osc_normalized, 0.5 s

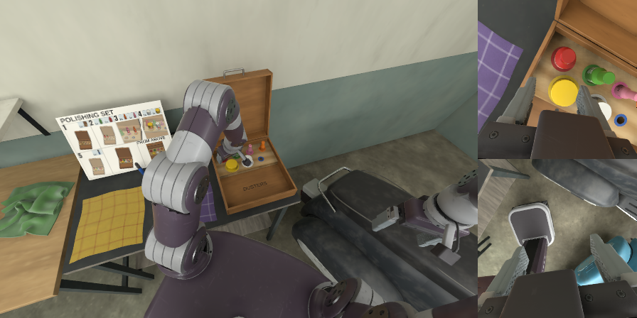R 283 -303 303, 0 0 -100, 0 -100 0, 94. L 476 263 113, 20 31 -93, 83 -56 -1, 62. Base. Head 21 54. Camera 10 25 802, 55 21 -81, 36 -93 0

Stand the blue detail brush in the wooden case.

[0.000, 0.002, 0.001, 0.000, 0.000, 0.000, -1.00, -0.324, 0.588, 0.107, -0.123, 0.142, 0.030, 0.01, 0.000, 0.000, 0.000, 0.000, 0.000]
